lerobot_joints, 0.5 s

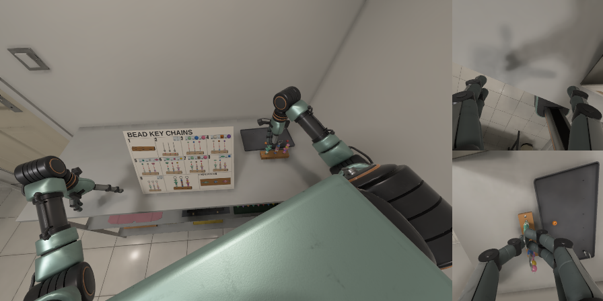R joints 8 47 107 50 -110 43, 434 -425 926, 0 0 -100, 87 -50 0, 0, tips 0 -6 145, 12 3 145, -12 6 147. L joints 23 17 90 17 -113 90, 522 340 876, 0 0 -100, 0 -100 0, 126, tips 0 75 145, 12 -74 147, -12 -74 147. Torso joints 734. Base. Camera 119 -33 1486, 52 -26 -81, -44 -90 0
{"right_j1.pos": 8.5, "right_j2.pos": 47.0, "right_j3.pos": 107.3, "right_j4.pos": 50.4, "right_j5.pos": -110.0, "right_j6.pos": 43.2, "right_grip.pos": 0, "right_thumb_x.pos": 0.0, "right_thumb_y.pos": -6.4, "right_thumb_z.pos": 144.5, "right_index_x.pos": 11.5, "right_index_y.pos": 3.2, "right_index_z.pos": 145.3, "right_middle_x.pos": -11.5, "right_middle_y.pos": 6.4, "right_middle_z.pos": 146.6, "left_j1.pos": 23.3, "left_j2.pos": 16.9, "left_j3.pos": 89.8, "left_j4.pos": 16.9, "left_j5.pos": -113.1, "left_j6.pos": 89.9, "left_grip.pos": 100, "left_thumb_x.pos": 0.0, "left_thumb_y.pos": 75.1, "left_thumb_z.pos": 145.4, "left_index_x.pos": 11.5, "left_index_y.pos": -74.1, "left_index_z.pos": 146.5, "left_middle_x.pos": -11.5, "left_middle_y.pos": -74.1, "left_middle_z.pos": 146.5, "t1.pos": 734.2, "forward.pos": 0.0, "left.pos": 0.0, "turn_left.pos": 0.0}

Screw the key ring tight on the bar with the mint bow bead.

{"right_j1.pos": 8.4, "right_j2.pos": 47.0, "right_j3.pos": 107.3, "right_j4.pos": 50.3, "right_j5.pos": -110.0, "right_j6.pos": 43.2, "right_grip.pos": 9, "right_thumb_x.pos": 0.0, "right_thumb_y.pos": -14.8, "right_thumb_z.pos": 145.1, "right_index_x.pos": 11.5, "right_index_y.pos": 12.8, "right_index_z.pos": 145.8, "right_middle_x.pos": -11.5, "right_middle_y.pos": 13.4, "right_middle_z.pos": 146.4, "left_j1.pos": 23.3, "left_j2.pos": 16.9, "left_j3.pos": 89.9, "left_j4.pos": 16.9, "left_j5.pos": -113.2, "left_j6.pos": 89.9, "left_grip.pos": 100, "left_thumb_x.pos": 0.0, "left_thumb_y.pos": 75.2, "left_thumb_z.pos": 145.4, "left_index_x.pos": 11.5, "left_index_y.pos": -74.1, "left_index_z.pos": 146.5, "left_middle_x.pos": -11.5, "left_middle_y.pos": -74.1, "left_middle_z.pos": 146.5, "t1.pos": 734.1, "forward.pos": -0.1, "left.pos": 0.0, "turn_left.pos": 0.0}
